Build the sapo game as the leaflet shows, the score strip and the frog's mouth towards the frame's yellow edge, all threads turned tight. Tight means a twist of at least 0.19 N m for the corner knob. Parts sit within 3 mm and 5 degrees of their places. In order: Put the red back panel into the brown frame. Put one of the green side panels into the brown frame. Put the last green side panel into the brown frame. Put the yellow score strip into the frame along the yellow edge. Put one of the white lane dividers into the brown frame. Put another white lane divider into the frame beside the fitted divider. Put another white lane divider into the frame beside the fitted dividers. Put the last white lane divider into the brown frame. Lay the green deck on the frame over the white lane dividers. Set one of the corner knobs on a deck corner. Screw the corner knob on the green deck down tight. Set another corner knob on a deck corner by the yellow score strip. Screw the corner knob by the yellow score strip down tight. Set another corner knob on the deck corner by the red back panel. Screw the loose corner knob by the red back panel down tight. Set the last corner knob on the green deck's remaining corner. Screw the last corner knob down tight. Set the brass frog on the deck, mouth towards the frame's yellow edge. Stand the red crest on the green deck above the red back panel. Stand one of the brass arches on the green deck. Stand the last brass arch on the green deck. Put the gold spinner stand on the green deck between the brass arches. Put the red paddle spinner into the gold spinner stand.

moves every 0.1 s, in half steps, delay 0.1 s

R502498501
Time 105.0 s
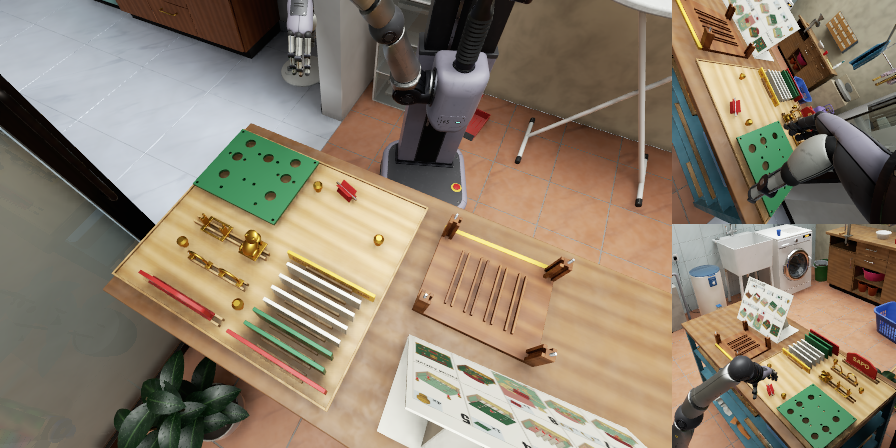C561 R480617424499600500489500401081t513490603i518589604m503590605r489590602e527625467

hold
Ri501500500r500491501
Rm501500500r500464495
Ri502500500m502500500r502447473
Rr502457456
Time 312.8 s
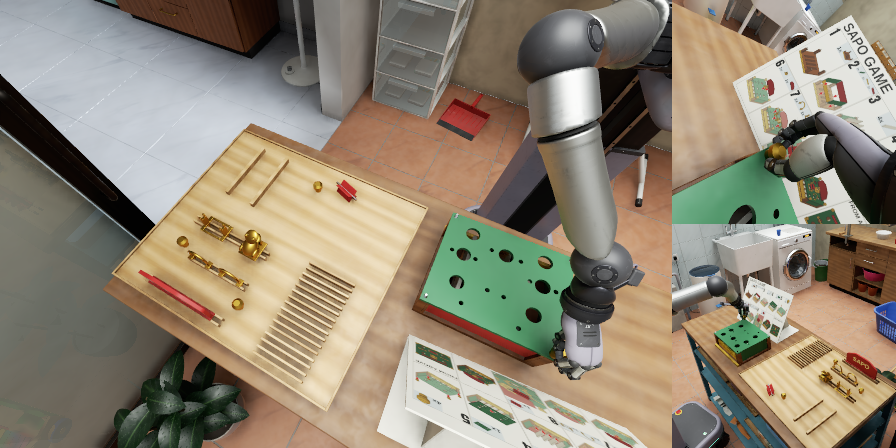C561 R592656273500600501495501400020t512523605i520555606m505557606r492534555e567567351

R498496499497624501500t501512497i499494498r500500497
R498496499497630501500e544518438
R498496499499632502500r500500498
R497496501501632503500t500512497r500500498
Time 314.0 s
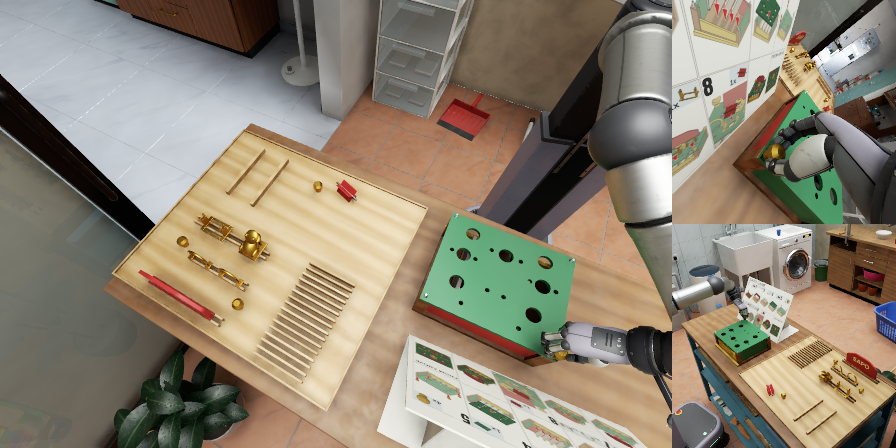C561 R591656273500600500415500552019t512523605i520553605m506555605r492535548e590580327

R504498506500594500500
hold
hold
hold
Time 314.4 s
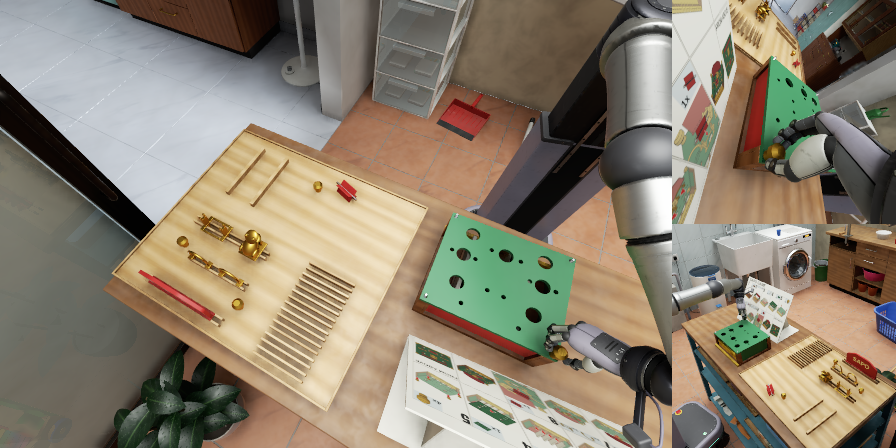C561 R591656273499600500449500586019t511523605i520553605m506555605r492536547e598588323

hold
Rt502513497r500501500
R503496503501498498500t501510498i500498499m500497499
R503496503501484498500t500503500i500499500m500499500r500499500
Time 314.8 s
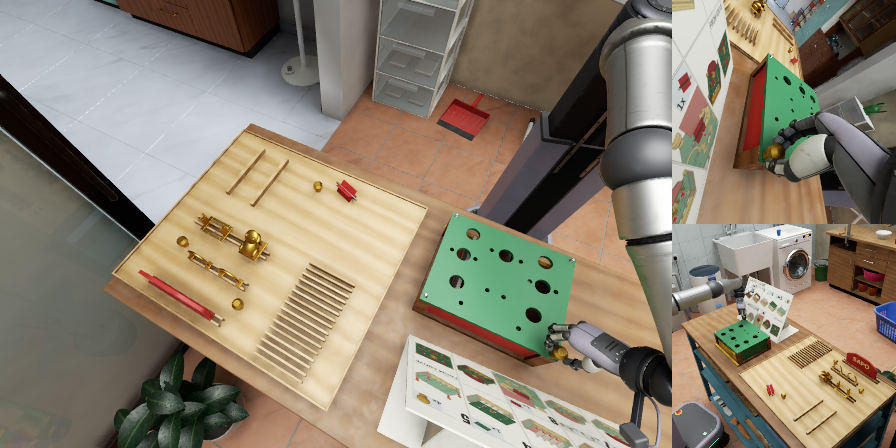C561 R591656273499600500450500587019t512523605i520553605m506555605r492536547e598588323

R501498503501462498500t499499500i500501500m500501500r500499500
R501498503498426499500t499498500i500502500m500503500
R499498502498394499500t499497499i500503500m500504500
R501498503498372499500i500503500m500504500
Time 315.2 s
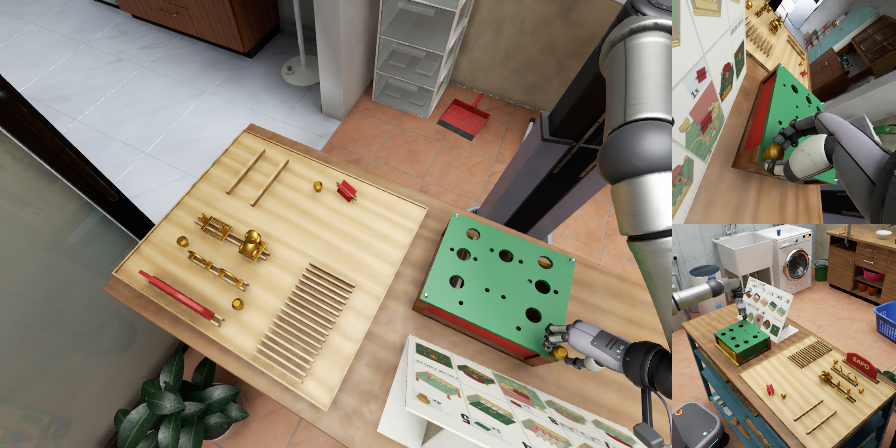C561 R591656273500600500432500573024t512520605i520555605m506557605r492535547e596586324

R502498501500362500500t500498500e434446543
R504498501500360500500t500499500m500501500
R504498501500358500500
R506498502501358498500i500501500r500499503
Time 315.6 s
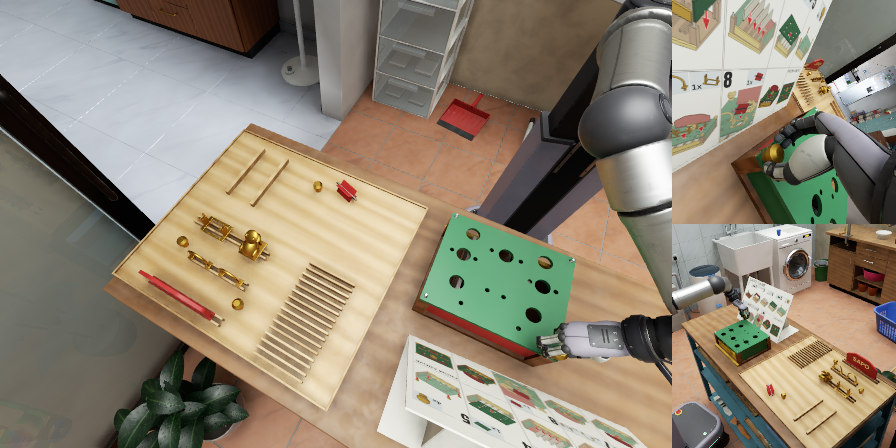C561 R591656273500600500400500510029t512518605i520558605m506560605r492535547e586577330

R506498502501358498500r500499504
R506498502500358500500
R506498502498358499500t501501500r500500503
R506498502498358499500i500501500r500500504e437490580
